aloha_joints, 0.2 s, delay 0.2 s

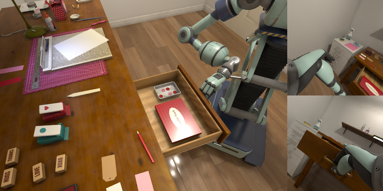R joints -2 48 -53 136 -47 -92 93, 390 -257 32, 53 -20 -82, 71 -43 56, 0, tips 17 43 123, 21 58 127, 6 49 124, -12 50 119. L joints 44 36 -26 139 48 -93 99, 473 89 310, 16 -74 -65, -95 -29 10, 96, tips 15 12 123, 21 -106 124, 4 -106 125, -13 -107 122. Torso joints 235. Camera 962 -291 687, -55 -30 -78, -45 89 -3
[0.775, 0.634, -0.447, 2.431, 0.832, -1.624, 1.725, 1.00, 0.015, 0.012, 0.123, 0.021, -0.106, 0.124, 0.004, -0.106, 0.125, -0.013, -0.107, 0.122, -0.035, 0.836, -0.926, 2.372, -0.824, -1.602, 1.622, 0.00, 0.017, 0.043, 0.123, 0.021, 0.058, 0.127, 0.006, 0.049, 0.124, -0.012, 0.050, 0.119, 0.235]

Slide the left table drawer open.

[0.773, 0.636, -0.445, 2.432, 0.833, -1.623, 1.725, 1.00, 0.015, 0.012, 0.123, 0.021, -0.106, 0.124, 0.004, -0.106, 0.125, -0.013, -0.107, 0.122, -0.037, 0.830, -0.933, 2.380, -0.837, -1.604, 1.615, 0.00, 0.016, 0.041, 0.123, 0.021, 0.059, 0.126, 0.007, 0.051, 0.124, -0.012, 0.053, 0.119, 0.235]
